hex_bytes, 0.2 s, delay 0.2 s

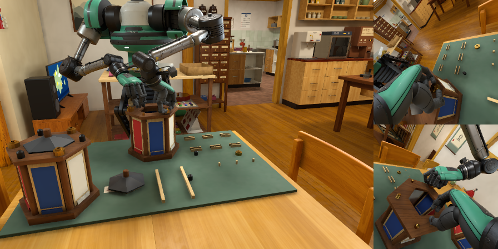R -191 255 950, 18 97 -18, 66 -26 -70, 17, tips 15 30 124, 24 62 125, 6 62 125, -10 40 66, -21 39 60. L -77 271 887, -2 100 0, -51 -1 -86, 10, tips 23 -28 107, 18 -64 107, 6 -44 64, -10 -41 57, -22 -41 52. Base. Camera 468, 0 34 94, 100 0 0

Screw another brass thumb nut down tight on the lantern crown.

800800800800800800BCF80380F8008008008008008008008008008008008008007FF7FA7FD808802812FFF80E8058008008008008008008007F57F17F0800800800800800800
